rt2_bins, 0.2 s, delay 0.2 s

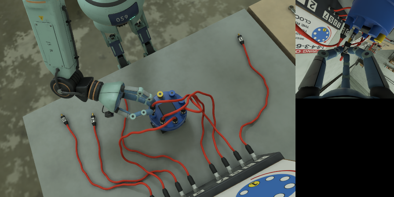R 577 -102 204, 64 73 -25, -75 66 1, 14, tips 0 -13 148, 11 11 147, -10 12 147. Base. Camera 762 -129 784, -34 5 -94, 44 89 -11

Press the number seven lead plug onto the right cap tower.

0 128 128 127 131 129 128 255 128 128 128 128 128 128 128 128 128 128 128 128
